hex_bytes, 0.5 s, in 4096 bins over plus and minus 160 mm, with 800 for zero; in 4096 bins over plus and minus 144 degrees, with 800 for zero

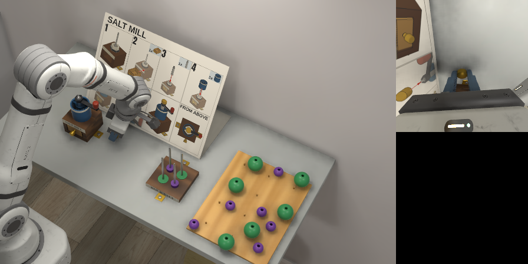R -215 1546 1182, -33 94 10, -29 0 -96, 24. Base. Camera 1563, 2 79 61, 100 -2 0

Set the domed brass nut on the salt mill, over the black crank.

67E6AA5717C57FD76FFFF800800800
